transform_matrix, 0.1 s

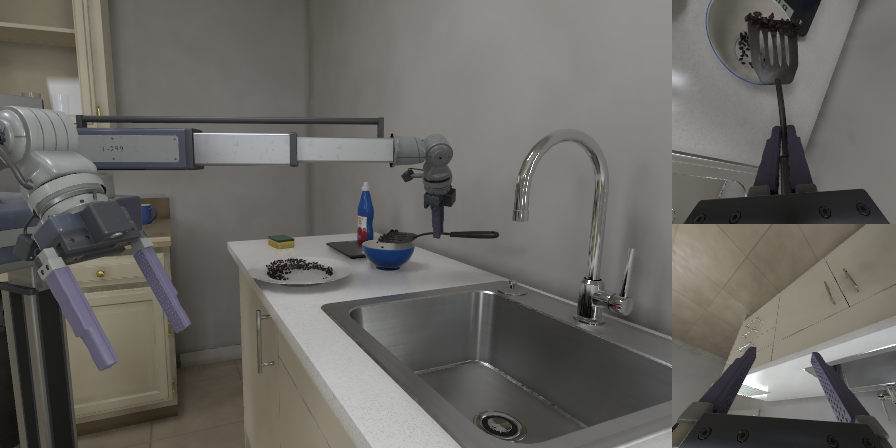R 607 -170 134, 57 0 -82, 0 100 0, 80. L 755 640 122, -4 50 -87, 21 85 48, 9. Camera 938 -457 308, -39 91 -15, 92 40 0
right matrix: -0.819 0.001 0.574 0.607 0.002 1.000 0.001 -0.170 -0.574 0.001 -0.819 0.134; gripper: 0.080
left matrix: -0.976 0.213 -0.037 0.755 0.167 0.851 0.497 0.640 0.138 0.479 -0.867 0.122; gripper: 0.009

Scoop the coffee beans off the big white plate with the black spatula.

right matrix: -0.819 0.001 0.574 0.606 0.002 1.000 0.001 -0.170 -0.574 0.002 -0.819 0.134
left matrix: -0.992 0.101 0.078 0.752 0.128 0.794 0.595 0.647 -0.002 0.600 -0.800 0.138; gripper: 0.000
